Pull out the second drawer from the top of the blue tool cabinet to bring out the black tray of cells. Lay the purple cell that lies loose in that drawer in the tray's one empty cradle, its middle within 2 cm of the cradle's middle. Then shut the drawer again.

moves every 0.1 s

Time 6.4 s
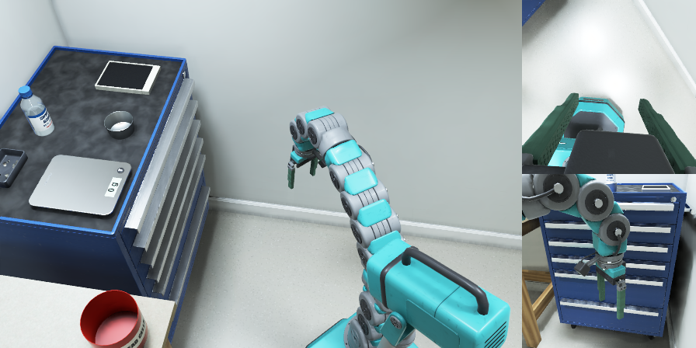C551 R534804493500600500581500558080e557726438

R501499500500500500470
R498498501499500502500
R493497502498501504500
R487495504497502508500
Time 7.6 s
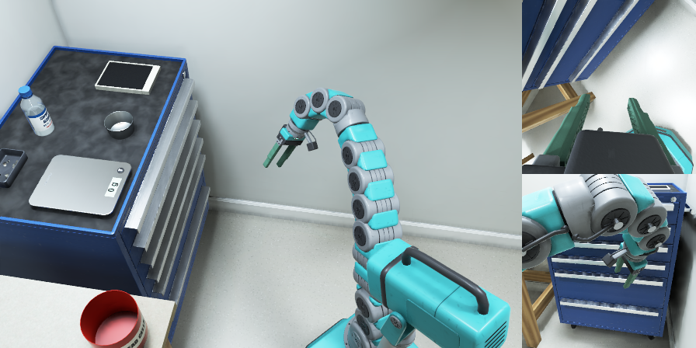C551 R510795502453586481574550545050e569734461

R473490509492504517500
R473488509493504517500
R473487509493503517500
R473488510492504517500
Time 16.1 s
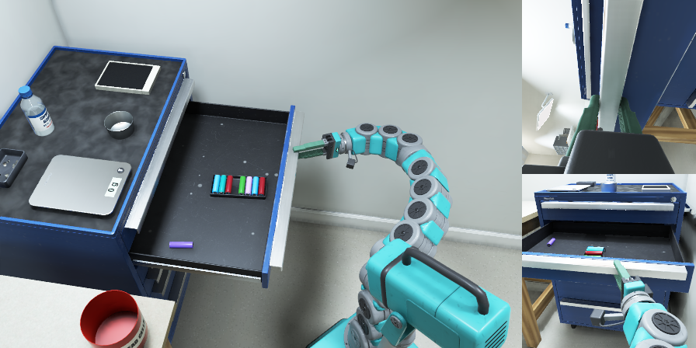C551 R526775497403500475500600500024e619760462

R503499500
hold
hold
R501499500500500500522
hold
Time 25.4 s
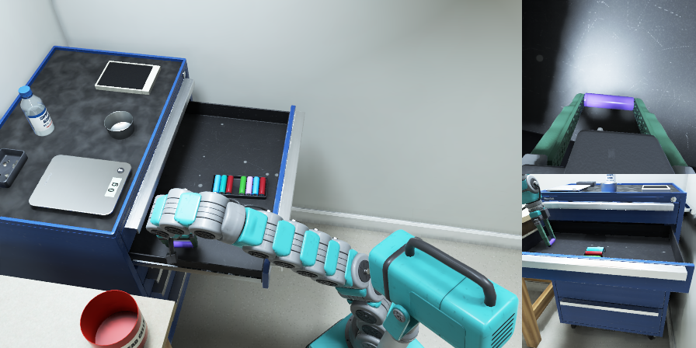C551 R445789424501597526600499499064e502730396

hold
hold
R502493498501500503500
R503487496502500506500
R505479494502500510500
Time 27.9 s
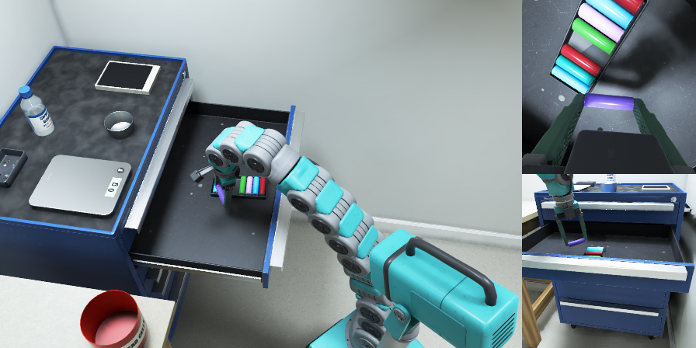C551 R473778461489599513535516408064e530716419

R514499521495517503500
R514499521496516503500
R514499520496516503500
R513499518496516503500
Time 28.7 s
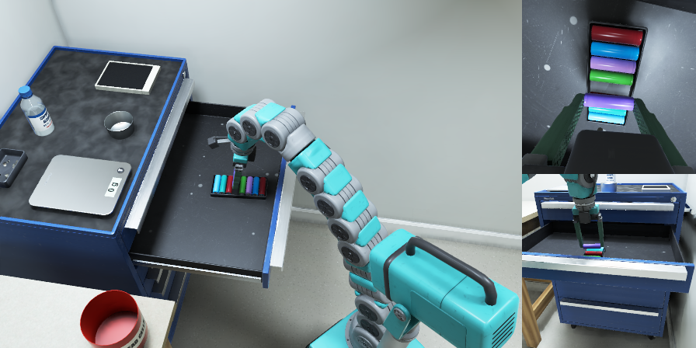C551 R482778476485599506493505400064e537717432

hold
hold
R500506499499500499500
R499513499498500498500
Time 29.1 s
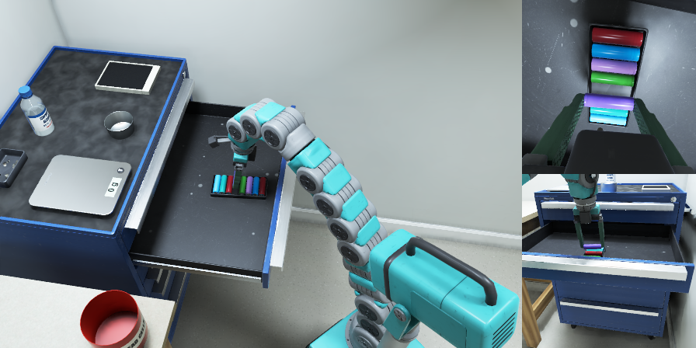C551 R482779476486599506492505400064e536718432

R499514499497499497500
R500512498497499497500
R501510499498500498500
R501508500498500498514
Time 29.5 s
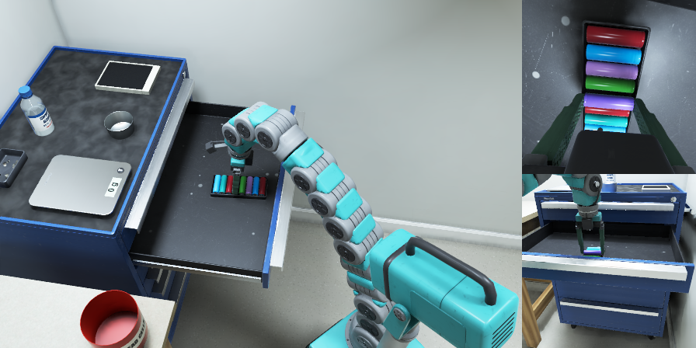C551 R482784476490599502493501400064e533720435

R501504500499500499511
hold
hold
hold
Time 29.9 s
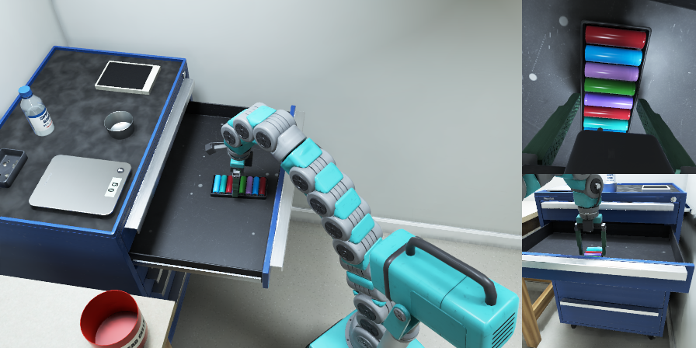C551 R482786476491600501493500400075e533721435

hold
hold
hold
hold
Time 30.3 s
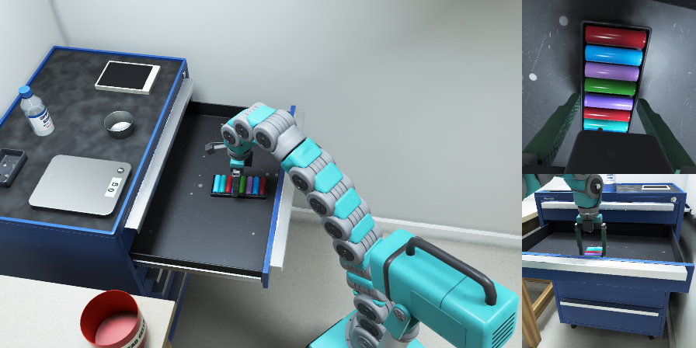C551 R482786476491600501493500400075e533721435

hold
hold
R501498500
R502491500501500502500
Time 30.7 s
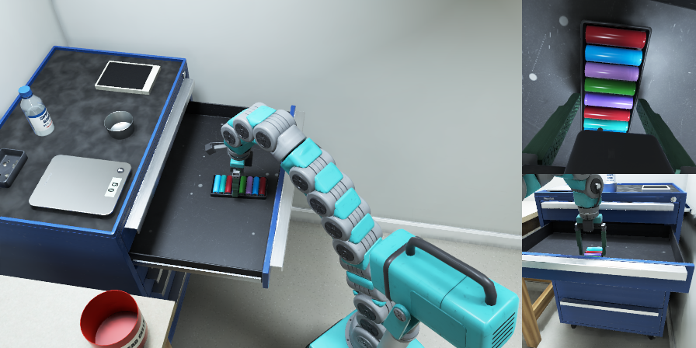C551 R482786476491600501493500400075e533721435

R504483500502500503500
R510475500503500505500
R517470500503500508460
R528466501502500509460
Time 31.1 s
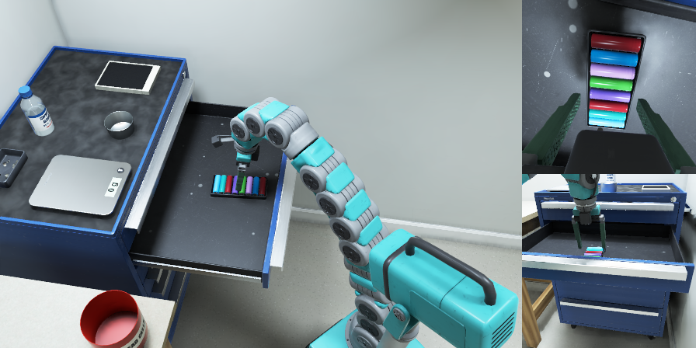C551 R484778476485599504493503400075e541715432

R537468503501500510460
R544476504501500510500
R549485504501500509500
R550491504500500509460
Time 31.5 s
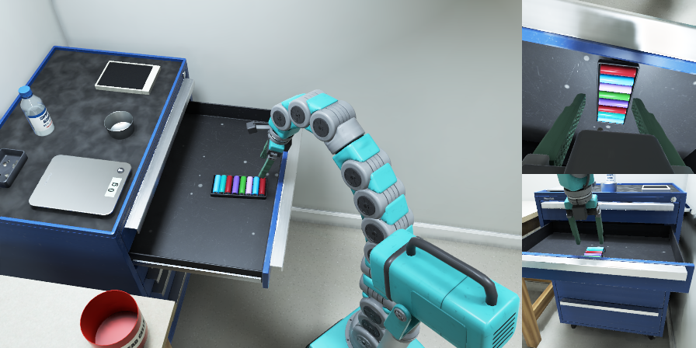C551 R504766477468594507492505400057e565709427

R551496503500500509460
R551497504501500508460
R550499503500500507461
R541503503500500507500e548509498
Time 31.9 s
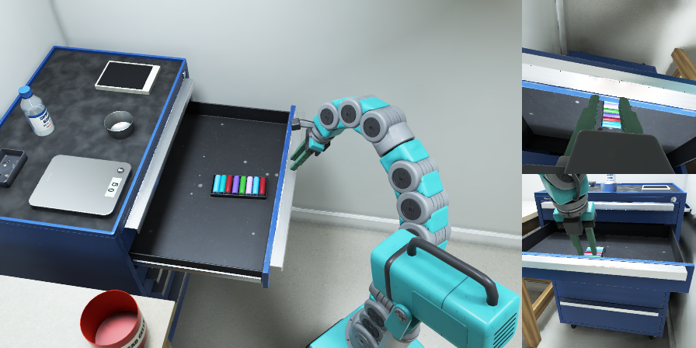C551 R524765478457590508492505400026e591709423

R530509502500500505500e538511499
R515516502500500502500
R502523501500500500500
R493520501
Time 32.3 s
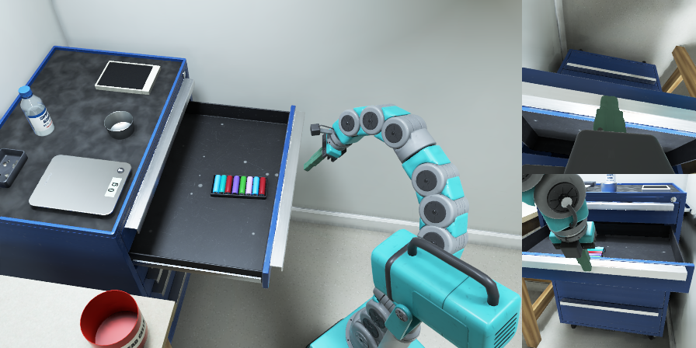C551 R534772479451587508492504400000e602714423

R490512502
R493506501
R498502500
hold
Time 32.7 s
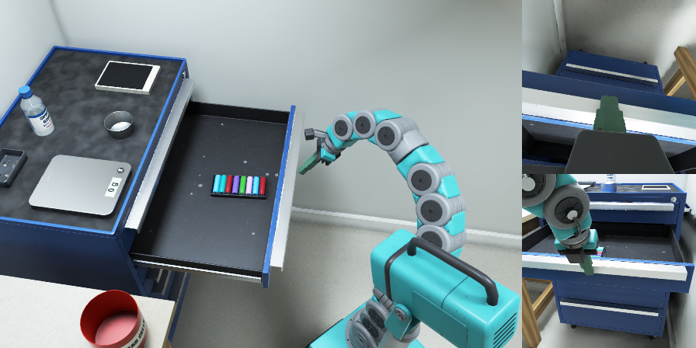C551 R531776480451587508492504400000e600714424

hold
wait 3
R499500500
hold
hold
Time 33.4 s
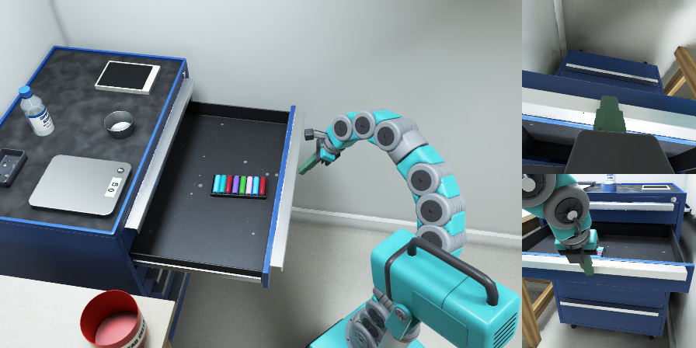C551 R531776480451587508492504400000e600714424

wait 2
R500500500
R498500500
R496499500
R495499501
R494500501
